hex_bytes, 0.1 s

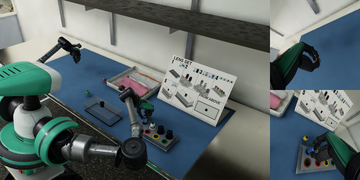R 51 826 984, 4 100 3, 88 -5 48, 17, tips 15 30 124, 24 62 126, 7 62 125, -10 43 56, -22 42 50. L -443 787 1590, 0 100 5, -23 5 -97, 16, tips 15 -30 124, 25 -59 125, 5 -62 125, -10 -43 56, -22 -42 51. Base. Camera 906, 0 55 83, 100 0 0

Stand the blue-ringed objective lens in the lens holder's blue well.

800800800800800800FA7800800800800800800800800800800800800800800800800800800800800800FCC800800800800800800800800800800800800800800800800800800
